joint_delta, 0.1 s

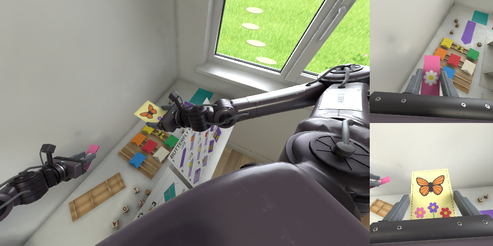R joints 74 75 -106 133 2 -31 -102, 492 -125 1148, 76 44 -47, 50 -86 0, 90. L joints 54 72 -82 113 -20 -13 -106, 525 188 1047, 58 -45 -68, -62 -79 -1, 36. Torso joints 901. Base. Camera 118 -37 1603, 51 -30 -81, -50 -86 0

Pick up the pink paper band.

R500500500500499500500499 L521480528528463403601498 B500500500
